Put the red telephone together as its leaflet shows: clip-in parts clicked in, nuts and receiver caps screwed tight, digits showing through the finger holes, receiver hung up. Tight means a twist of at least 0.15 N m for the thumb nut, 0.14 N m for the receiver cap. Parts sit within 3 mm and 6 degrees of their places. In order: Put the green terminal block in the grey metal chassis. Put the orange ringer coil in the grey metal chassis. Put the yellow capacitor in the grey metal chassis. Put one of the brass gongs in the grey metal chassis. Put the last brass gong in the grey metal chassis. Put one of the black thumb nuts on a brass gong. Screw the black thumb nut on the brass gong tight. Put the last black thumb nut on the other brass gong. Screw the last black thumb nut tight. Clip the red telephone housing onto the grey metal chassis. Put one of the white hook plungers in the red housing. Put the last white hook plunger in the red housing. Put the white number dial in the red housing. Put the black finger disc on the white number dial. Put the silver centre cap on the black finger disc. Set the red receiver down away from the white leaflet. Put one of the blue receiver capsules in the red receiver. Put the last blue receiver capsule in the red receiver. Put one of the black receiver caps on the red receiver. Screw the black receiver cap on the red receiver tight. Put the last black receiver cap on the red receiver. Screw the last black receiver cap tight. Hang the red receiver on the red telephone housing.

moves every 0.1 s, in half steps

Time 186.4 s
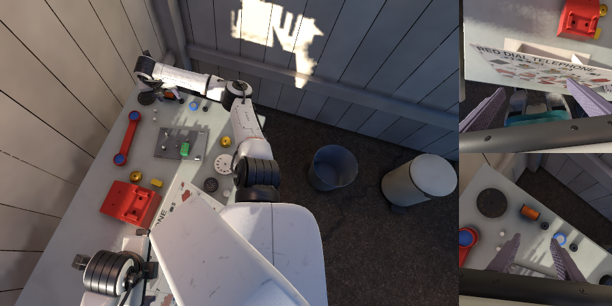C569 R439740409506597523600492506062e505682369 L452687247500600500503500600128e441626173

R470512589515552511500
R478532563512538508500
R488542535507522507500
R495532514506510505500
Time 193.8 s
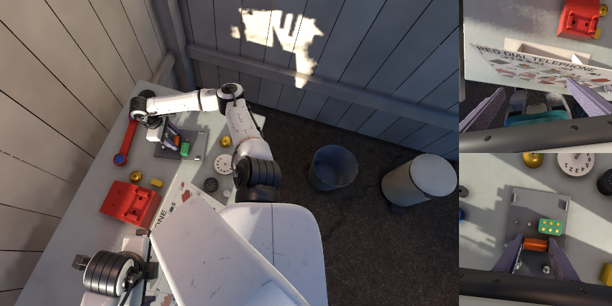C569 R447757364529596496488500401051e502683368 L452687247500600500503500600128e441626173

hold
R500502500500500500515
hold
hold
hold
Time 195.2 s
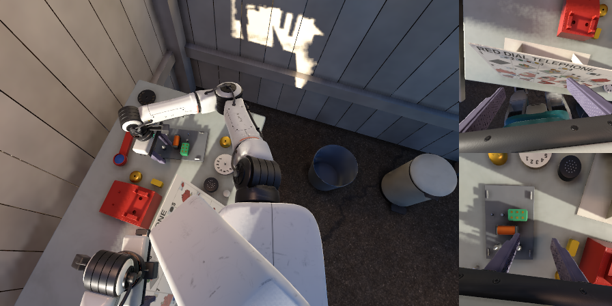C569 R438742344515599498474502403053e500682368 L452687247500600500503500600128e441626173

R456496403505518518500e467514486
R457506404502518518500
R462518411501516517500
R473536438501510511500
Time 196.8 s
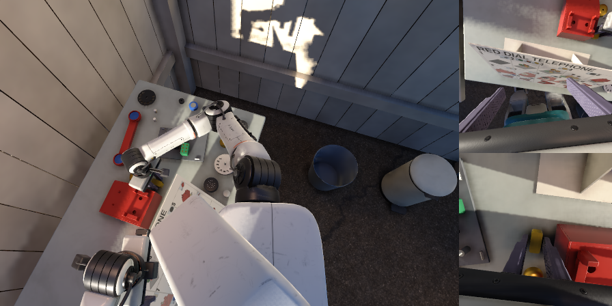C569 R428761322500600500462500408031e493695359 L452687247500600500503500600128e441626173

R500504500
hold
R500500500500500500469
hold
hold
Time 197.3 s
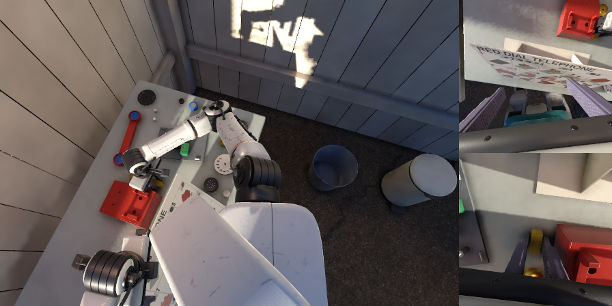C569 R428761322500600500462500408021e493695359 L452687247500600500503500600128e441626173

hold
hold
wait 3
R505472507500506500500
R511446518500514500500
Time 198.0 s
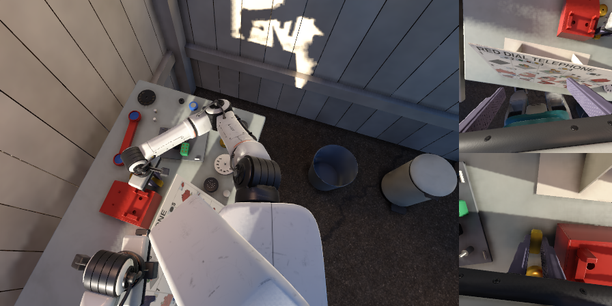C569 R429757323500600500459500409021e494694360 L452687247500600500503500600128e441626173

R523442543500532500500
R539452567500548500500
R548464581500558500500
R550474585499564499500
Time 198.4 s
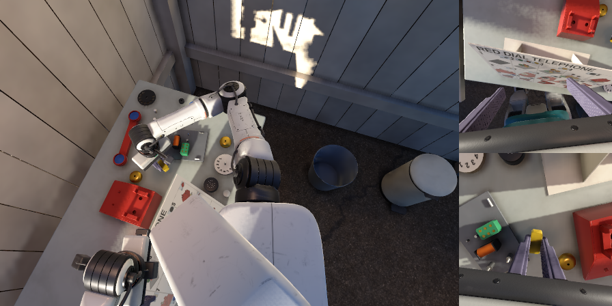C569 R438748338499600500428499431021e504682369 L452687247500600500503500600128e441626173

R550480585499566499500
R548484584501566499500
R548488584501566499500
R547494585500566500500
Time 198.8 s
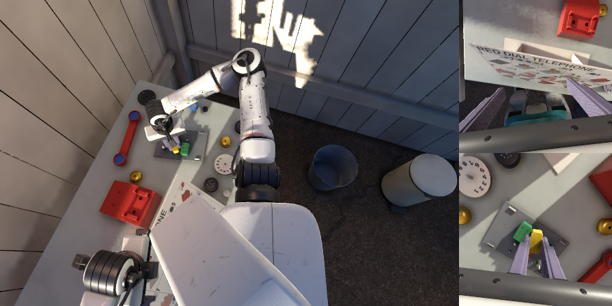C569 R448745356500600500403500474021e515654375 L452687247500600500503500600128e441626173

R545508587500562500500
R544524583500554500500
R530540557500538500500
R514550526501522499500
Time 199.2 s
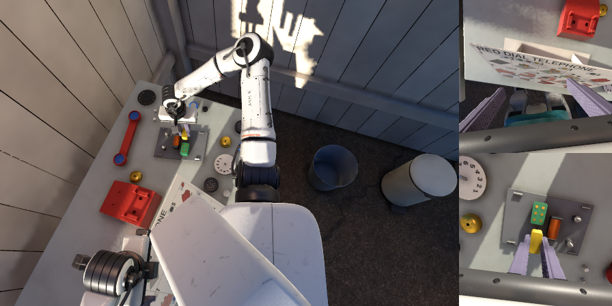C569 R456751371500600499400500510021e517638373 L452687247500600500503500600128e441626173

R506538508501510499500
R501516501
hold
hold
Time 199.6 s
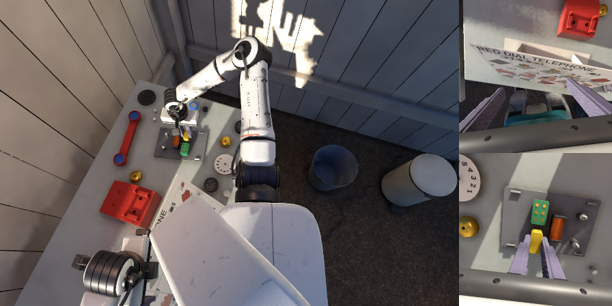C569 R456755371500600500401500513021e516642374 L452687247500600500503500600128e441626173

hold
R500506500
R501512501501500501500
R501516501
R500516500
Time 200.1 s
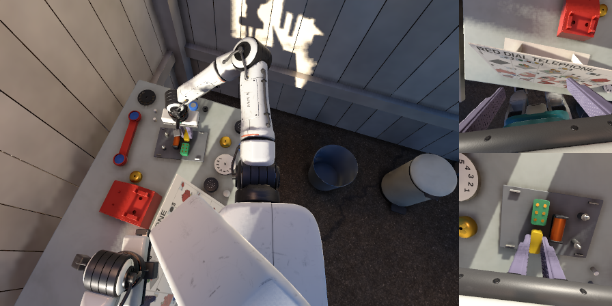C569 R457757371500600500401500513021e516643374 L452687247500600500503500600128e441626173

R500514500
R500512500
hold
R500504500
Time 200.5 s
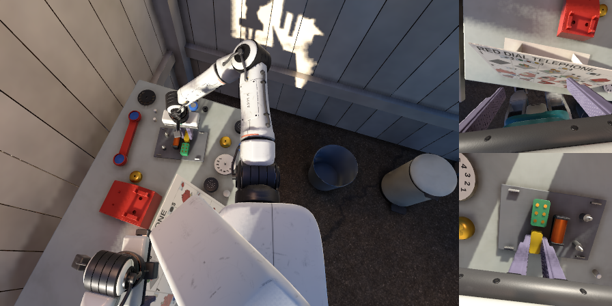C569 R456759371500600500401500513021e516645374 L452687247500600500503500600128e441626173

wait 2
R500512500
R500520500
R500524500
R500528500
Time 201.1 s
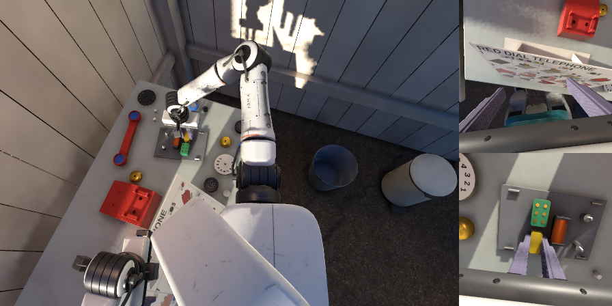C569 R456759371500600500401500513021e516646374 L453687247500600500503500600128e441626173

R500530500
hold
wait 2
R500522500
R500512500
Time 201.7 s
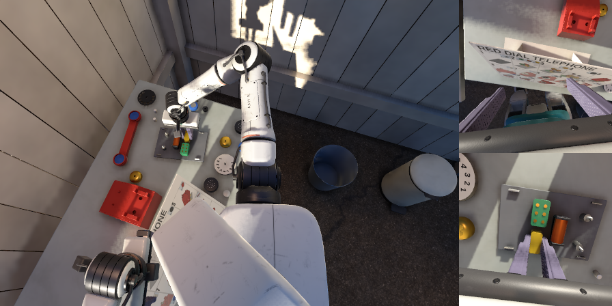C569 R456759371500600500401500513020e516646374 L453687247500600500503500600128e441626173

R500506500
R500504500
R500502500
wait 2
R500502500500500500510
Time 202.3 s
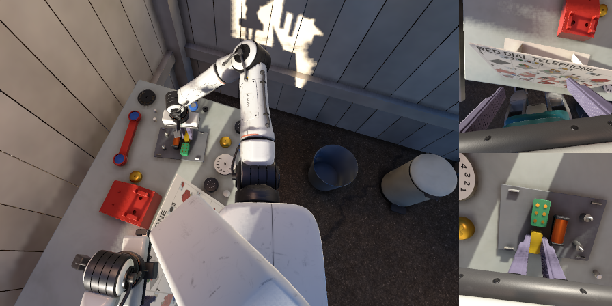C569 R456759371500600500401500513020e516645374 L452687247500600500503500600128e441626173

R500502500500500500507
hold
hold
hold
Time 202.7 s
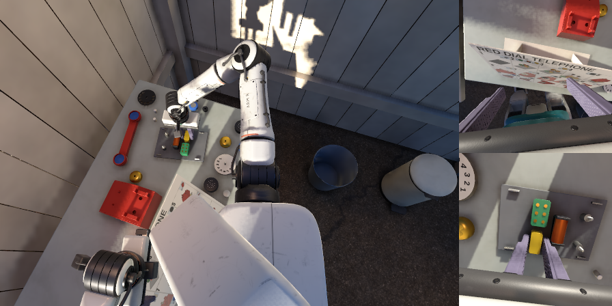C569 R457759371500600500401500513027e516646374 L452687247500600500503500600128e441626173

hold
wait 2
R497474497
R490448493500502500540
R466444475500504500540
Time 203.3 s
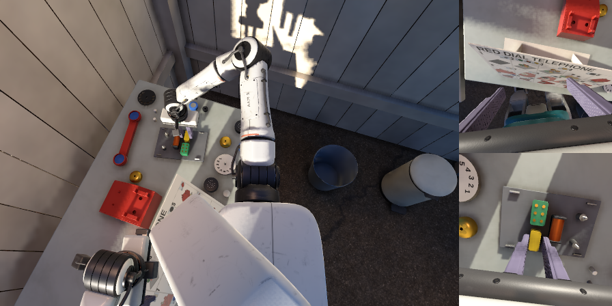C569 R456756371500600500401500513027e516642374 L452687247500600500503500600128e441626173

R444454452500506500540
R431468443500508500540
R426480441500510500525e483658498
R426486441500512500500e455664478
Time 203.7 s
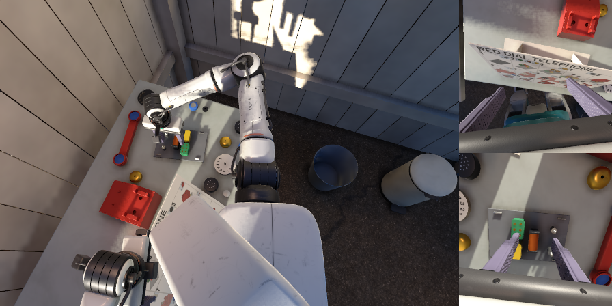C569 R442746359500600500402500519067e514663374 L452687247500600500503500600128e441626173

R423488439500512500500e432630465
R423490436500512500500e420596457
R425492434500510500500
R425496434500510500500
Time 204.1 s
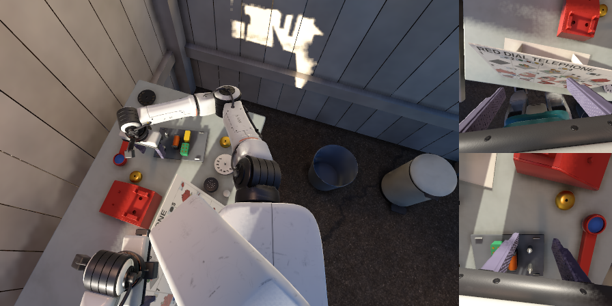C569 R425743345500600499404500527069e497686365 L452687247500600500503500600128e441626173

R425500437501510501500
R426508439501508501500
R431518443500508500500
R450536460
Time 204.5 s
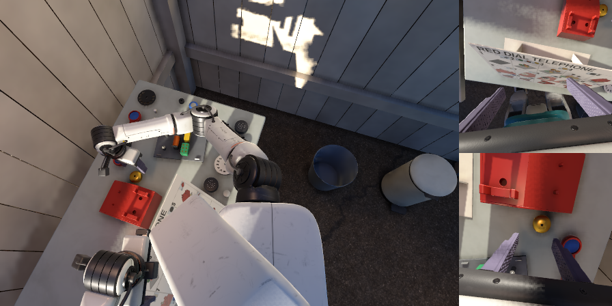C569 R409745332501600500406501534069e479693353 L452687247500600500503500600128e441626173

R473546479500502503500
R491532492
hold
R500502500500500500500
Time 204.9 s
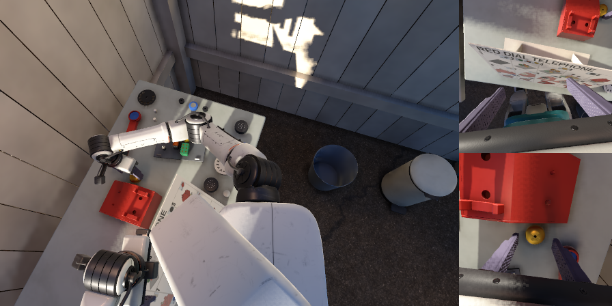C569 R406751329500600500406500535069e477695350 L452687247500600500503500600128e441626173

hold
hold
R501522501
R503544503
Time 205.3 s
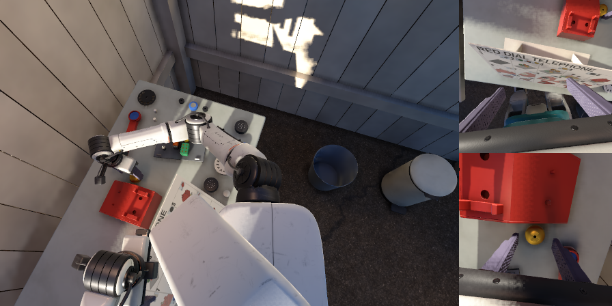C569 R405752329500600500406500535069e477696350 L452687247500600500503500600128e441626173

R501546501
R500532500
R500524500
R500520500
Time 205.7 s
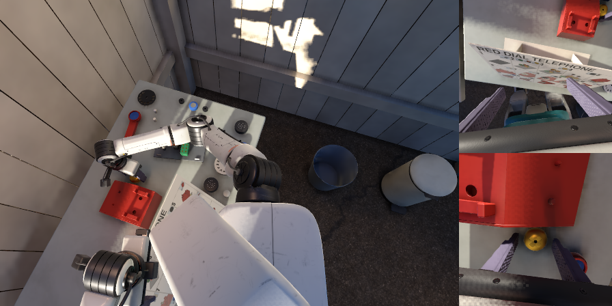C569 R406761329500600500406500535069e478698349 L452687247500600500503500600128e441626173

hold
R500502500
R500500500500500500460
R500500500500500500460
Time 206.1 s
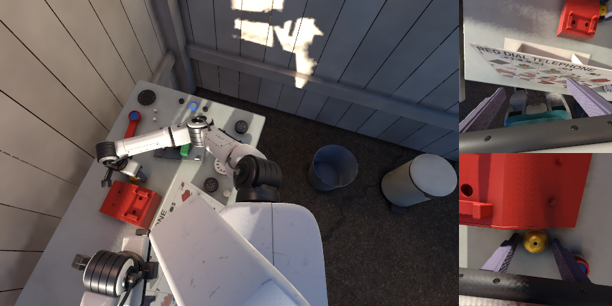C569 R406763329500600500406500535069e478698348 L452687247500600500503500600128e441626173

R500500500500500500460
R500500500500500500460
R500500500500500500490
R500500500500500500490
R500500500500500500490
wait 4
R503474503500502500500
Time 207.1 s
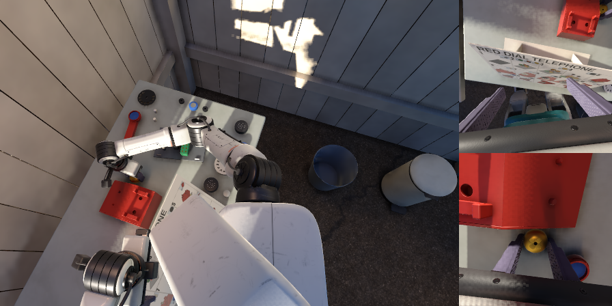C569 R406763329500600500406500535048e478698348 L452687247500600500503500600128e441626173

R508450510500504500500
R523440526499508501500
R542442543500514500500
R554452557499516499500
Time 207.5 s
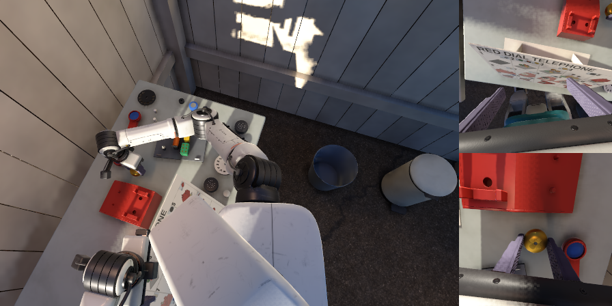C569 R411751335499600500409499541048e483694355 L452687247500600500503500600128e441626173

R557462562499518499500
R558470564500520497500
R560476565500518497500
R560488568500516500500
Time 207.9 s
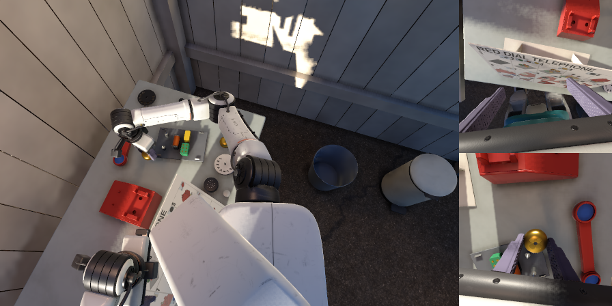C569 R424744349500600500415500553048e496687365 L452687247500600500503500600128e441626173

R557500565500516500500e565462532
R539522543500512497500e542480516
R519540520e519498503
R505532507
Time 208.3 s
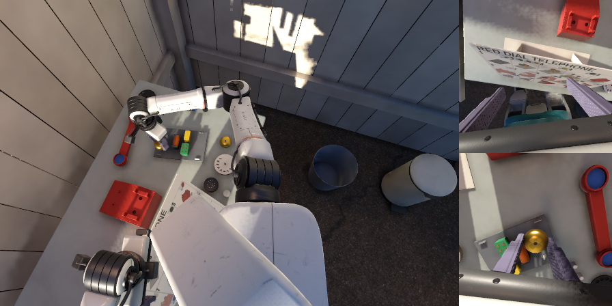C569 R432748358501600499420501560048e506682369 L452687247500600500503500600128e441626173

R501514501501500501500
hold
R500500500
hold
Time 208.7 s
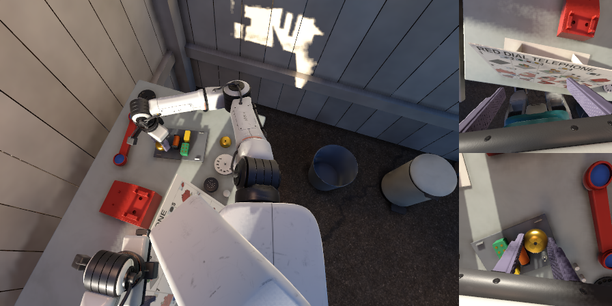C569 R433750359500600500420500560048e507682369 L452687247500600500503500600128e441626173

hold
R501504499
R501512499
R501520499
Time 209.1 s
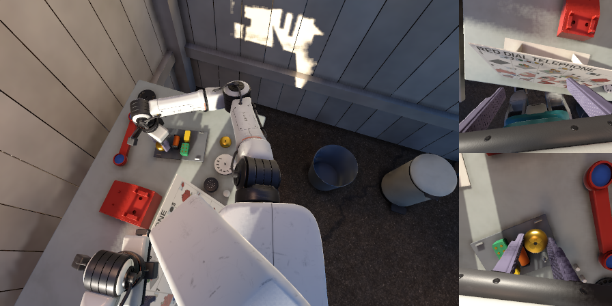C569 R433751358500600500420500560048e507682369 L452687247500600500503500600128e441626173

R500524500
R500524500
R500522500
R500520500
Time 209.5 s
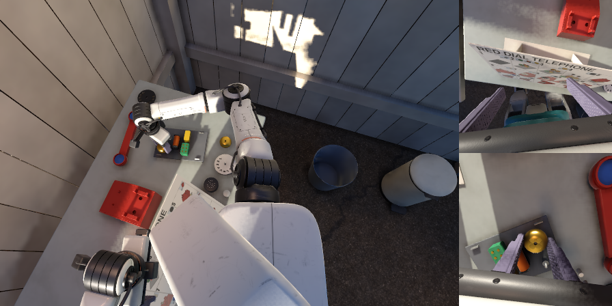C569 R433756358500600500420500560048e507684368 L452687247500600500503500600128e441626173

R500520500
R500516500
R500512500
hold
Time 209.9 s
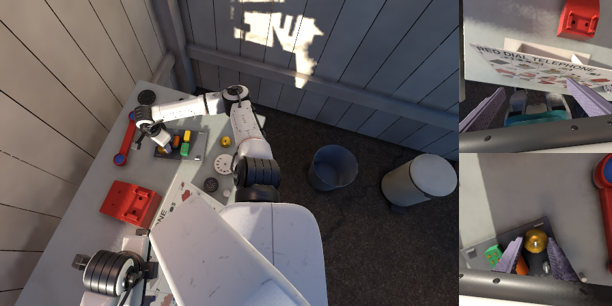C569 R433760358500600500420500560048e507686368 L452687247500600500503500600128e441626173

hold
hold
R500502500500500500516
hold
hold
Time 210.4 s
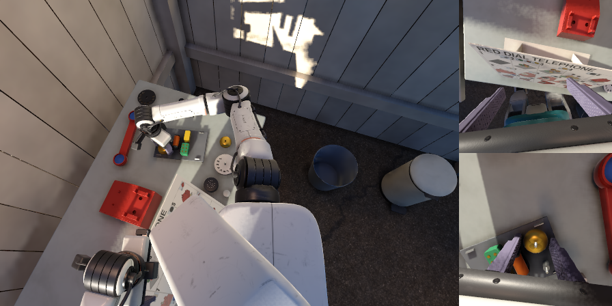C569 R433760358500600500420500560064e507686368 L452687247500600500503500600128e441626173

hold
hold
hold
R500470500
R507442501500500500506
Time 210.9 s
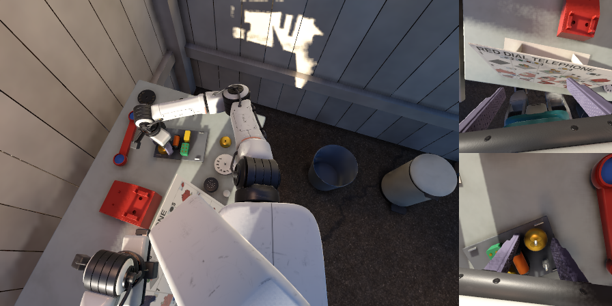C569 R433756359500600500420500560064e507685368 L452687247500600500503500600128e441626173

R530428506
R553432507
R556452507e538374529
R548476503e516338518 Le500502500
